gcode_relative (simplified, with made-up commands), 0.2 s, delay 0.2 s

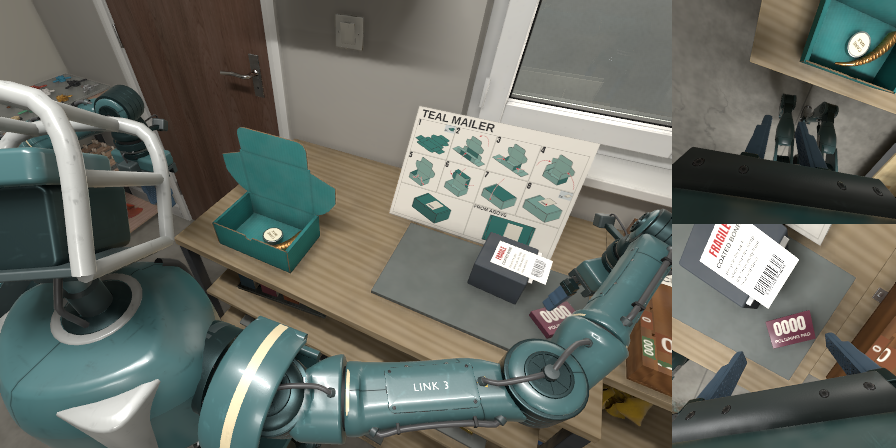R 459 -628 120, 14 13 -98, 59 -81 -2, 110. L 316 215 212, -1 -1 -100, 0 -100 1, 34. Base. Camera -87 -375 701, 66 30 -69, 39 -92 -2

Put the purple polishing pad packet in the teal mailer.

T1 G91 G1 X1.0 Y0.5 Z-3.4
